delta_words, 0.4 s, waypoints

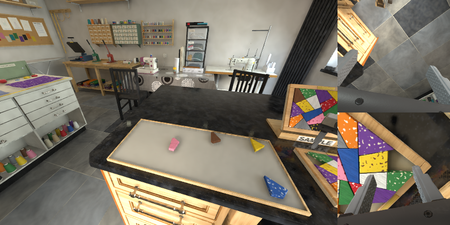R 551 335 304, 1 100 0, -57 0 82, 59. L -312 -22 -30, 0 100 0, -92 0 -39, 110. Base. Head -23 31. Camera 411, 0 51 86, 100 0 0

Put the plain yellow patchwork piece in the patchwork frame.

R left 100 away 50 ccw 25 L near 1 tipaway 0 B500500500 E502499
